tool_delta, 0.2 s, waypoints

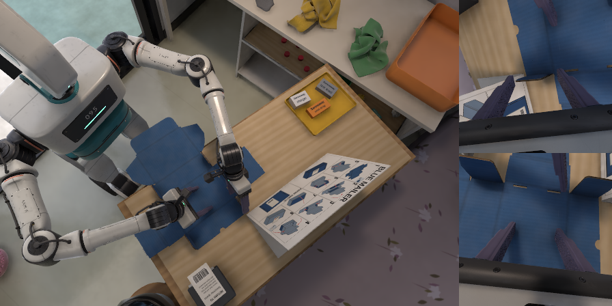R -53 1081 161, 45 83 33, 60 0 -80, 80. L 83 1048 151, 15 91 -39, -48 41 77, 86. Base. Camera 1113, 4 95 30, 100 -5 0

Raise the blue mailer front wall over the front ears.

R494499511500499500500 L500507512500500500500 B500500500
